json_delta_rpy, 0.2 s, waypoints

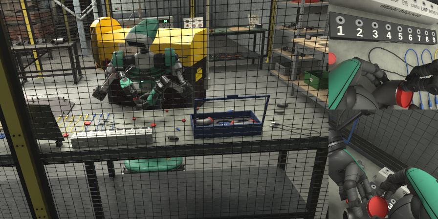R 518 -43 196, 13 36 -92, 93 29 24, 35, tips 14 21 124, 24 70 126, 6 72 126, -10 43 56, -22 42 51. L 515 -17 149, -45 -82 -36, -73 9 68, 34, tips 14 -23 124, 25 -71 126, 6 -73 126, -10 -43 56, -22 -42 51. Base. Camera 2193 182 809, -92 -2 -40, 0 100 -6

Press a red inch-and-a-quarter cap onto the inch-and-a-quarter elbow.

{"right": {"position": {"x": -0.1, "y": -1.1, "z": 2.0}, "rotation": {"roll": -0.1, "pitch": 0.1, "yaw": 0.0}, "grip": 0.42, "thumb": {"thumb_x": -0.5, "thumb_y": -3.2, "thumb_z": 0.0}, "index": {"index_x": 0.0, "index_y": 4.0, "index_z": -0.1}, "middle": {"middle_x": 0.0, "middle_y": 3.6, "middle_z": -0.1}, "ring": {"ring_x": 0.0, "ring_y": -0.4, "ring_z": 1.0}, "little": {"little_x": 0.6, "little_y": -0.5, "little_z": 0.9}}, "left": {"position": {"x": -0.1, "y": 1.1, "z": -1.2}, "rotation": {"roll": 0.1, "pitch": 0.1, "yaw": 0.1}, "grip": 0.20, "thumb": {"thumb_x": 2.8, "thumb_y": -38.7, "thumb_z": -15.9}, "index": {"index_x": -3.1, "index_y": 17.9, "index_z": -5.0}, "middle": {"middle_x": -0.6, "middle_y": 19.4, "middle_z": -7.3}}}
